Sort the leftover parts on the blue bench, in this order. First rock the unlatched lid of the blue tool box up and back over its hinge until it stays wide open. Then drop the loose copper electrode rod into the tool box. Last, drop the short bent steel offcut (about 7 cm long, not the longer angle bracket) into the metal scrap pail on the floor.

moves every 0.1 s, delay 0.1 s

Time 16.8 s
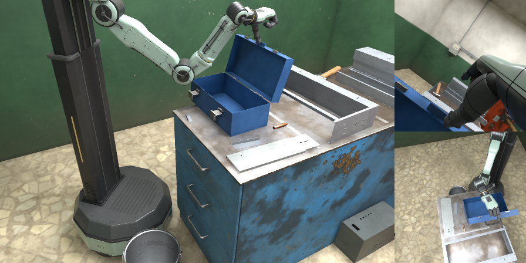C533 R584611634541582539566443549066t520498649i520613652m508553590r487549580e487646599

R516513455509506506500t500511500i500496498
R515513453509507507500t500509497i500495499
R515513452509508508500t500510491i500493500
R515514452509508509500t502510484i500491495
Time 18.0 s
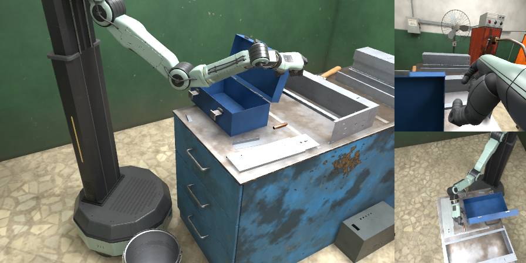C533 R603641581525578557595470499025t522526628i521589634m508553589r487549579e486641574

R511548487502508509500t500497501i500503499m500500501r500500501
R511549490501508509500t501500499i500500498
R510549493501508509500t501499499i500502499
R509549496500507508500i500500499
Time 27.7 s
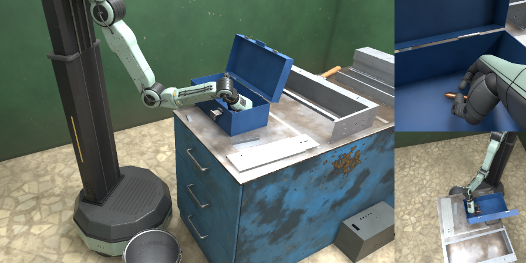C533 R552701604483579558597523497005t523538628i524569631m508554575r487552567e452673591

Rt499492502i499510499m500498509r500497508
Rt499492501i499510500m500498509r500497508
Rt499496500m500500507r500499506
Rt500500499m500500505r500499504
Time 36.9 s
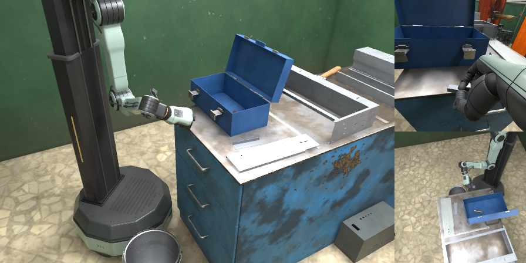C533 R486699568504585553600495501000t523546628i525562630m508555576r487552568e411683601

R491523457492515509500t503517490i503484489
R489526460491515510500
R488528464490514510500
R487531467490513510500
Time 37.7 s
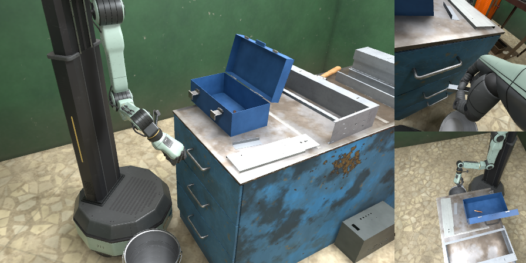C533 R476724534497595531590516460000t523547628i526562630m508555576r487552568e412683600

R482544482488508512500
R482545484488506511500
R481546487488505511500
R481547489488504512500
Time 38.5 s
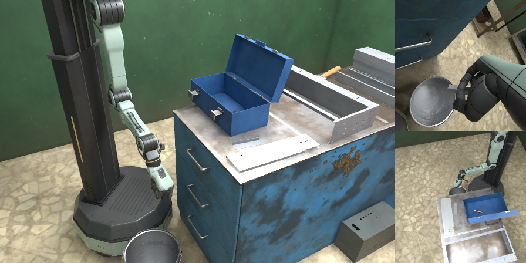C533 R458764519468595503574527438000t523546628i526562630m508555576r487552568e409683605

R484547493489495512500
R485544493490494511500
R487539493491493510500
R489535493492492510500
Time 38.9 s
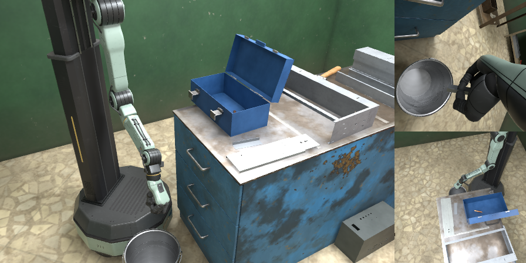C533 R450785515452587487572531438000t523546628i526562630m508555576r487552568e412683601

R492531492493492509500
R494526492494492507500
R495522492495492506500
R496518493496493506500
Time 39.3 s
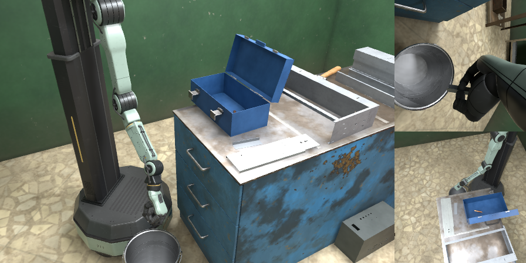C533 R445798511443578474574535443000t523546628i526562630m508555576r487552568e418682592

R498515494497494505500
R499509496498496503500
R500503499
Rt504514493i503486491r500500499
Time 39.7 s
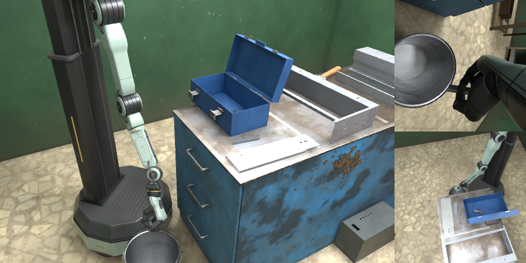C533 R444804508440572465576538448000t523546628i526562630m508555576r487552568e425679582

Rt503510495i501490493m500500499
Rt503508496i501492495
R500502500t502507497i500492495e499503501
R500507500i498491495e499508501
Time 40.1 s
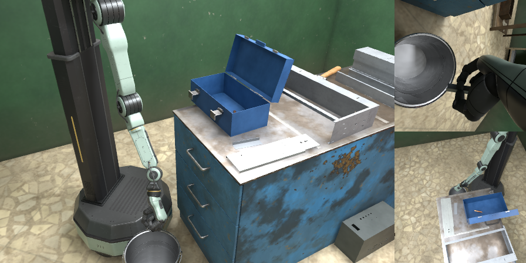C533 R444804508441572465577538448000t524547628i529562630m508555575r487552567e425679582

R500513500i501492495m500500501e499514500
R500518499e500518499
R500523500e504518494
R500526500e508516487
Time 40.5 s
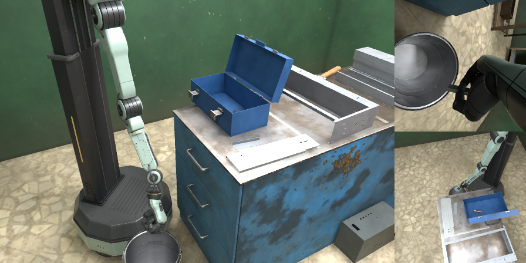C533 R444810508441572465577537448000t524546629i525562630m508555575r487552567e425684581

R501525500e507516489
R501522500e502519496
R500521500e500520500
R500520500e499521500
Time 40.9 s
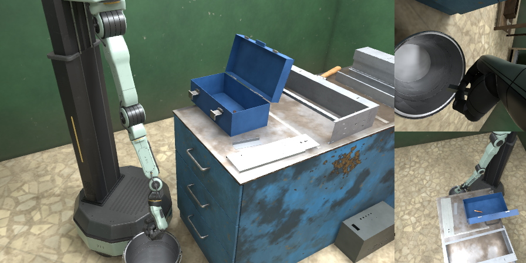C533 R444821508440572465576538448000t524546629i525562630m508555576r487552567e428692578

R500519500e497522503
R500520500e498521502
R500521500e500521500
R500522500e502520497
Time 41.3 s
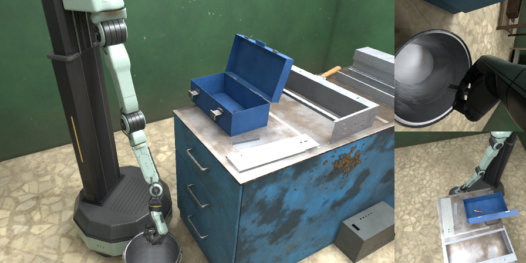C533 R444829508440572465577538448000t524546629i525562630m508555576r487552567e427701578

R500521500e500520499
R500519500e498522503
R500520500e500520500
R500520500e499521501
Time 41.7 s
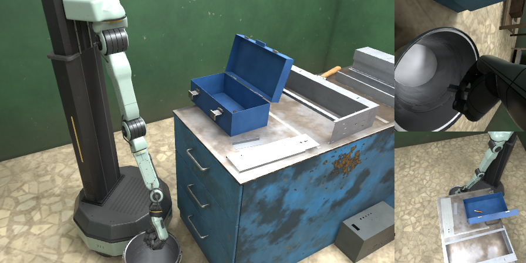C533 R444839508440572465577538448000t524546629i525562630m508555576r487552567e427711578

R501520500e498522502
R500519500e495523506
R500514500e491525513
R500508500e493516510
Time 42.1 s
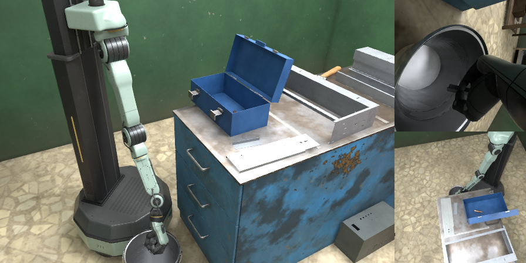C533 R444847508440572465577538448000t524546629i525562630m508555576r487552567e426720579

Re498505503
hold
hold
hold
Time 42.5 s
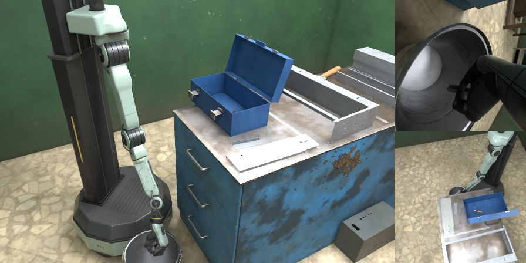C533 R444849508441572465577538448000t524546629i525562630m508555576r487552567e425724582

R500499500t502507497i501494496
R500498500t501503499i501497499
Rt500499500i500500501
R500499500i500501500
R500498500t500499500
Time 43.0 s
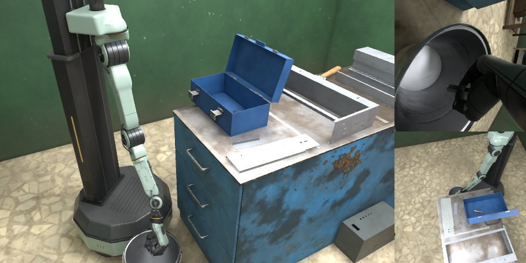C533 R444849508441572465577537448000t524545629i525563631m508555576r487552567e424725583

R500497500t501499500i500501499
R499496501t500498500i499502500
R499494501t500493500i499508499m500499503r500499502
R500488499t499491500i498512500m500497505r500498506
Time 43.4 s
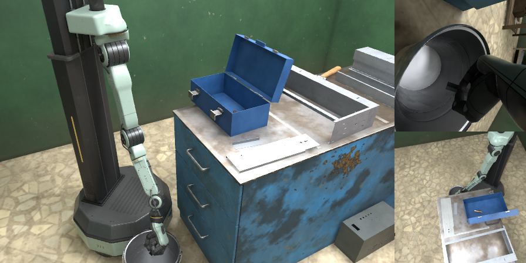C533 R444848508441572465577537448000t524543629i525564631m508555576r487552567e423725585

R500482498t499490500i498512500m500500507
R500475498t499490500i499511500m500500507r500499506
R500469499t499490500i499510500m500500507r500499506
R501464497500500500500t499490502i499511500m500499506r500499506
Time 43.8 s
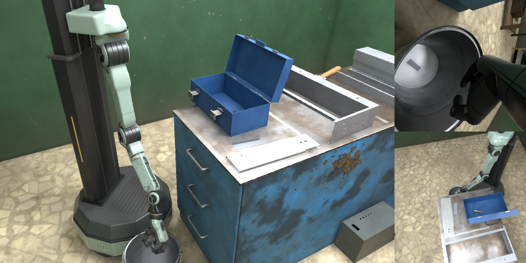C533 R444840507441572465577537448015t523532629i523578630m508553583r487550573e417727593

R502460495t496489508i498511504r500499504
R502459493t496489514i498507508r500499502
R502462492t498490513i497509511
R502469492t499497506i498505508r500500501
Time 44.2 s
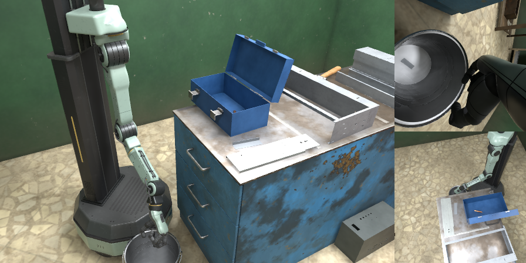C533 R445823506441573465577537448035t519518638i521592635m508552589r487549579e411728602

R501476494t499501499i499503504
R500486496t499501498
R500495498t501500498
hold
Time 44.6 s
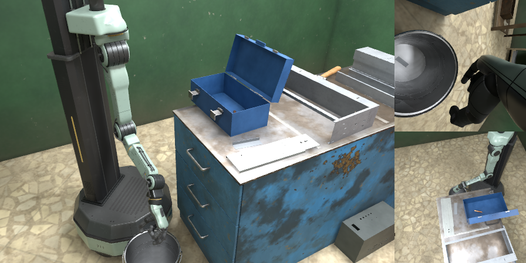C533 R445812503441573465577537448040t518515642i519597643m508552589r487549580e410728603

hold
hold
hold
hold
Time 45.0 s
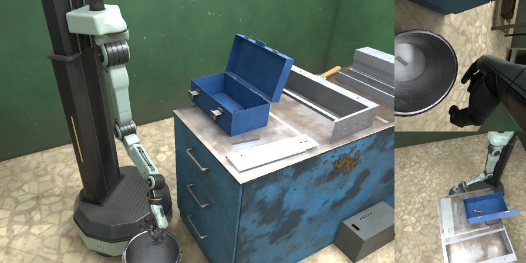C533 R445812503441572465577537448041t519515642i519597643m508552589r487549580e410728603

hold
hold
hold
hold
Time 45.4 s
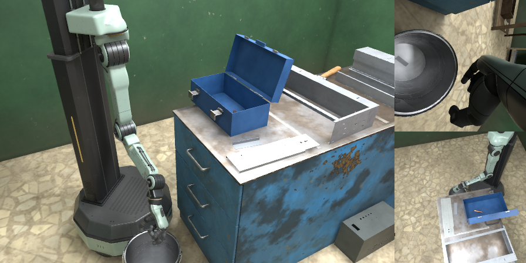C533 R445812503441572465577537448041t519515642i519597643m508552589r487549580e410728603

hold
hold
hold
hold
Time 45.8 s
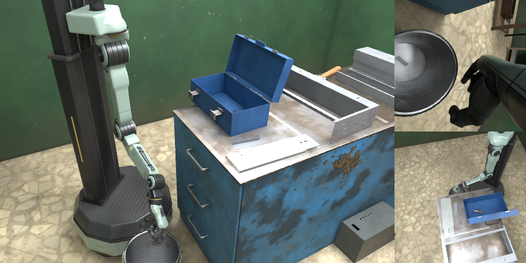C533 R445812503441572465577537448041t519515642i519597643m508552589r487549580e410728603

done
